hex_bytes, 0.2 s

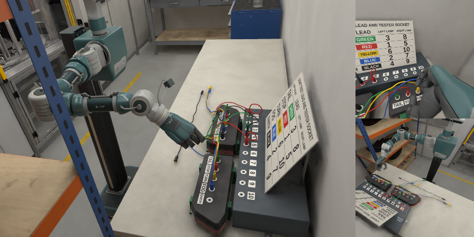R 9 580 742, 43 84 34, 65 -3 -76, 11, tips 17 28 106, 18 65 107, 6 44 74, -10 40 66, -21 39 60. Base. Camera 788, -5 55 83, 100 10 0

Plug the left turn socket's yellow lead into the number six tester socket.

9856409648547B6756E1A800800800800800800800800800800800800800800800800800800
